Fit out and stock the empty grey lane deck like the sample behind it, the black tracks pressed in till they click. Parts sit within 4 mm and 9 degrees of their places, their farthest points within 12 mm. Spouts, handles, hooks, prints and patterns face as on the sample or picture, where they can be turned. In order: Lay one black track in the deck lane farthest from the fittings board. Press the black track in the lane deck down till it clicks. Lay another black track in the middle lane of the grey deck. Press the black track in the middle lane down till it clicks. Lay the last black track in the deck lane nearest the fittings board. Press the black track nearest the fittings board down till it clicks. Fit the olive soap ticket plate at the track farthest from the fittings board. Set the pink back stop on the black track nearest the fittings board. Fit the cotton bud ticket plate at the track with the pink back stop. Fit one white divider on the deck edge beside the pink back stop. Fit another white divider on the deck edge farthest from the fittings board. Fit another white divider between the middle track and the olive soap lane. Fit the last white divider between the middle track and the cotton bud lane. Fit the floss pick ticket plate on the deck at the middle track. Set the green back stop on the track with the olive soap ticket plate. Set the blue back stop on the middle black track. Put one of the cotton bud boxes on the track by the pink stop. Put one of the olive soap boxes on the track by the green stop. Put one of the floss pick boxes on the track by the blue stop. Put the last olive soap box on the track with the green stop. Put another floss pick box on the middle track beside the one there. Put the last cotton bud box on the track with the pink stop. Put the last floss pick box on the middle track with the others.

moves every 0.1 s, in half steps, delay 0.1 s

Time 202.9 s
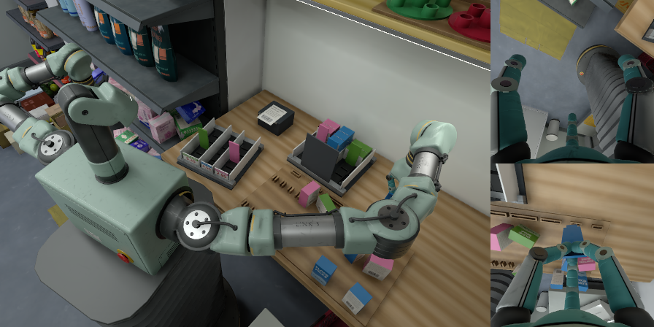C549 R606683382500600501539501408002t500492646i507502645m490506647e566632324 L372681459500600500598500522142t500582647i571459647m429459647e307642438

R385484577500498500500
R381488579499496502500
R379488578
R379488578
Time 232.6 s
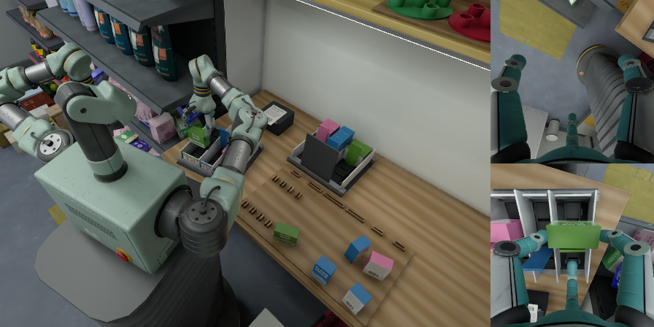C549 R458699469491598485451509587072t500452647i543526646m471516644e501652420 L371681459500600500598500522142t500582647i571459647m429459647e307642438

R504522498
R504538498
R503546500
R503548500
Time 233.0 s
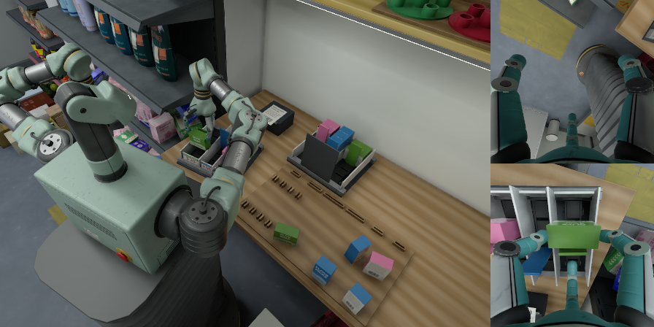C549 R458704470492599485450509586072t500452647i543526646m471516644e501654420 L371681459500600500598500522142t500582647i571459647m429459647e307642438

R501546498
R500534497
R499526494
hold
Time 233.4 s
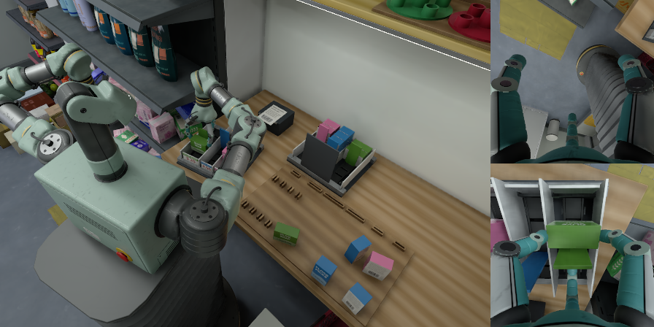C549 R458711470492599485450509586072t500452647i543526646m471516644e501659419 L371681459500600500598500522142t500582647i571459647m429459647e307642438

R501504496
hold
hold
Rt500508499i491491499
Rt500503500i497496500
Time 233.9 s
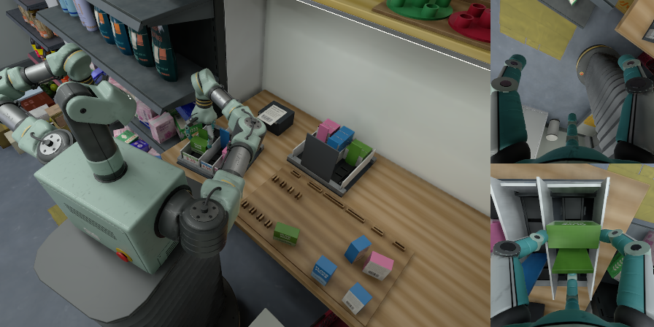C549 R458712470492599485450509586072t500452647i544526646m471516644e501660419 L371681459500600500598500522142t500582647i571459647m429459647e307642438

Rt500499500i501500500m499500500
Rt500498500i502501500m498501500
R501500496t500497500i503501500m497502500
Rt500496500i503501500m496503500
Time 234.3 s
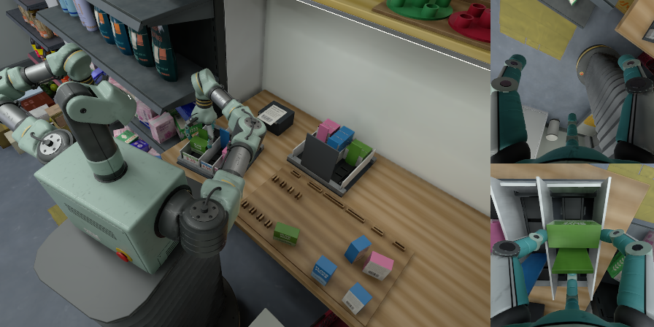C549 R458712470492599485450509586075t500451647i545528646m471517644e501660419 L371681459500600500598500522142t500582647i571459647m429459647e307642438

Rt500490500i509504501m483510502
Rt500493500i510504501m483510502
Rt500496500i507503500m486508501
Ri501500500m493504500
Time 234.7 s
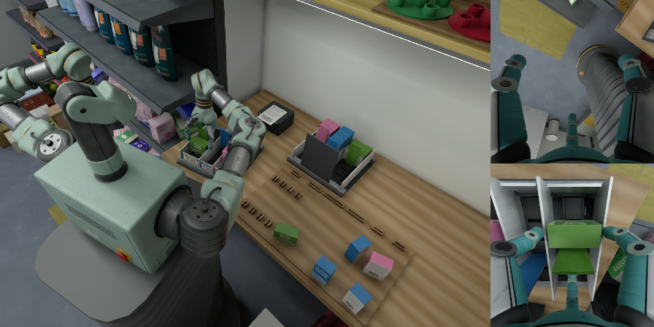C549 R458713470492599485451509586097t500442647i553531647m457525646e501660419 L371681459500600500598500522142t500582647i571459647m429459647e307642438

R500494497i497498500
R500480497i495497500
R501462496
R504434495i497498500
